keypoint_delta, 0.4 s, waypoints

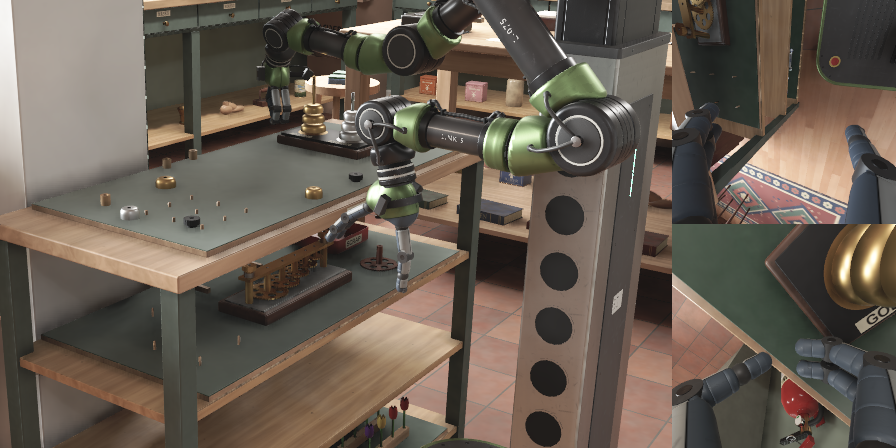R -127 518 2332, 0 100 -1, 29 0 -96, 22, tips 0 -20 129, 12 19 130, -12 19 130. L 68 572 1571, -31 92 22, 74 39 -55, 126, tips 0 75 145, 12 -74 147, -12 -74 147. Base. Camera 565, 1 31 95, 100 -3 0

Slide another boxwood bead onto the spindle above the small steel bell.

R496498496501501505503501496t500500500i500501500m500501500 L498501497500500500500500500 B499580500
